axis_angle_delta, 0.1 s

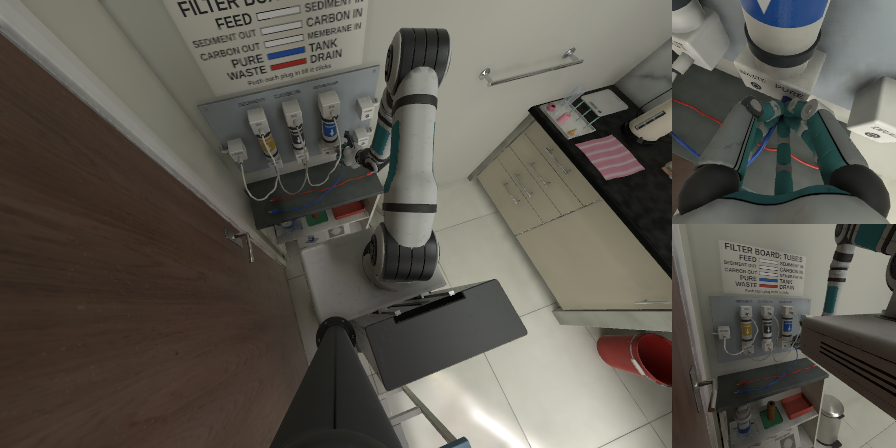R 618 -64 185, 75 28 -60, -20 -77 -61, 9, tips 0 -11 146, 9 -3 146, 4 8 145, -10 13 147, -13 -6 147. Base. Camera -8 169 1013, 34 -11 -93, -31 -95 0

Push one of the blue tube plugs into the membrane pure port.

position: 0.0 0.1 -0.1; rotation: -0.19 -0.95 -0.23 0.8; gripper: 0.0; thumb: 0.0 0.4 -0.2; index: -0.7 0.2 -0.4; middle: -0.1 -0.5 -0.3; ring: 0.7 -0.9 -0.5; little: 0.9 0.4 -0.5
base: 0.0 0.0 0.0
